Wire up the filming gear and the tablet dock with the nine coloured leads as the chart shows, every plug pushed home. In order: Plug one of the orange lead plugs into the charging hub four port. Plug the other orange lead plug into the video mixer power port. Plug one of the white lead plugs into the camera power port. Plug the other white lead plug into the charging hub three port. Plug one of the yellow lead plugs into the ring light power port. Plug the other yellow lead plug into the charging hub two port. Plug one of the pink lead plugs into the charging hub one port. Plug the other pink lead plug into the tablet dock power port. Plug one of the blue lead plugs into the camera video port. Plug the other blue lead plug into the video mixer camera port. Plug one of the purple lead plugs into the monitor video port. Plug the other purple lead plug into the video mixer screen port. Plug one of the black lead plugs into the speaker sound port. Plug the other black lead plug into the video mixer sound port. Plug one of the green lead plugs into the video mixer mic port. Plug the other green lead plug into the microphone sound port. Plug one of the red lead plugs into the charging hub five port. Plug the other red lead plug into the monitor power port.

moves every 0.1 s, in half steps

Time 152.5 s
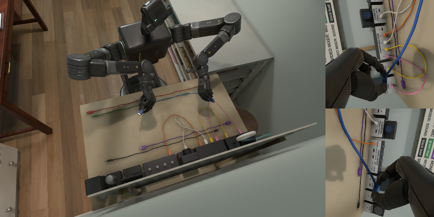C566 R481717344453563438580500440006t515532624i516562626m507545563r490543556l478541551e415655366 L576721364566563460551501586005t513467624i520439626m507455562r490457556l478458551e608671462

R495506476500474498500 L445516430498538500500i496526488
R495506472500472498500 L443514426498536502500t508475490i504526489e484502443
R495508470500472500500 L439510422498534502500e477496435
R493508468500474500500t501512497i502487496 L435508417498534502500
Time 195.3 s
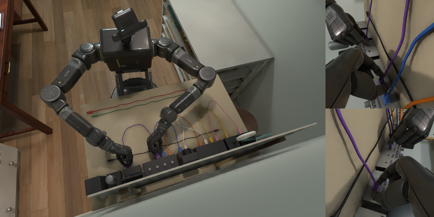C566 R461742277522563425596498527005t518533624i515562625m506545563r490543556l478542550e370701354 L500744293521563425596500527006t515469625i516440626m506457574r490460566l479461559e569700387

L502498496t500491497i501509497m500500499r500500499l500500499
L502498492m500500497r500500498l500499498
L504498488t500494498i501509498r500500497l500500498
L505498486m500500497r500500497l500500498
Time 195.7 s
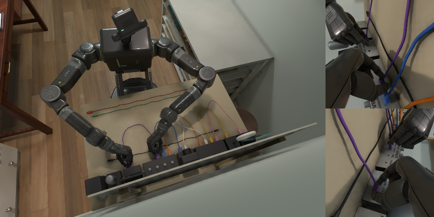C566 R461742278522563425596499527005t518533624i515562625m506545563r490543556l478542550e370701354 L500744293521563425596500527004t517468624i516441625m506457572r490460564l479461558e569699387

Lt499492498m500500498l500500498
L506498488t498492498i501506498
Lt497491498
L507498486
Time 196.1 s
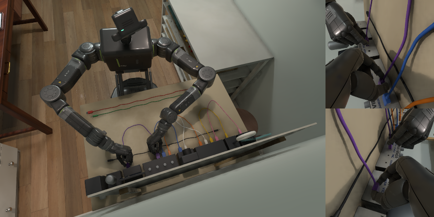C566 R461742278522563425596499527005t518533624i515562625m506545563r490543556l478542550e370701354 L500744293521563426596500527004t518468624i517442625m506456570r490460562l478461556e568699386

L509498486
L509498484
L511496484
L509496484496498498500
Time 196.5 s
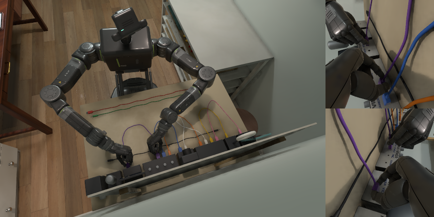C566 R461742278522562425596499527005t518533624i515562625m506545563r490543556l478542550e370701354 L500744292521563426596500527005t519468625i517441625m506456570r490460562l478461556e568699386

L511496484
L509500486496502500500t493491497i500507498
L511498486496506500500
L513496486498508500500
